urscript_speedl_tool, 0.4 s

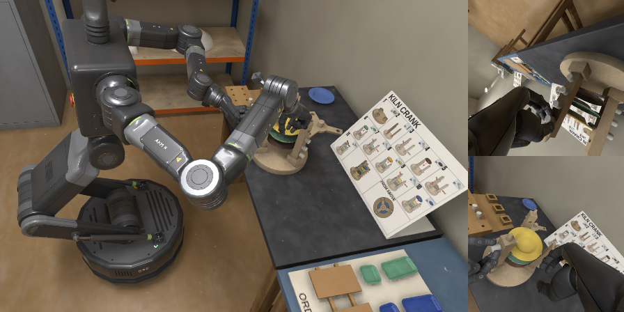R 238 650 738, 0 100 0, 78 0 63, 20, tips 15 29 124, 24 64 126, 6 64 126, -10 41 66, -22 39 59. L 160 683 833, 99 -3 14, -14 -50 85, 10, tips 15 -35 125, 24 -60 125, 7 -59 125, -10 -42 56, -22 -42 51. Base. Camera 1669, 8 73 68, 99 -11 0

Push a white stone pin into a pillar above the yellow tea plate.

speedl(in_tool([0.180, 0.089, -0.151, 0.00, 0.01, -0.12]), a=5) # right
rq_move(201) # right
set_thumb([0.000, 0.000, 0.000]) # right
set_index([0.000, 0.000, 0.000]) # right
set_middle([0.000, 0.000, 0.000]) # right
set_ring([0.000, 0.000, 0.000]) # right
set_little([0.000, 0.000, 0.000]) # right
speedl(in_tool([0.000, 0.000, 0.002, 0.00, 0.00, 0.00]), a=5) # left
rq_move(208) # left
set_thumb([-0.001, 0.014, 0.001]) # left
set_index([0.000, -0.009, 0.000]) # left
set_middle([0.000, -0.013, 0.001]) # left
set_ring([0.000, 0.000, 0.000]) # left
set_little([0.000, 0.000, 0.000]) # left
set_base([0.000, 0.000, 0.000])
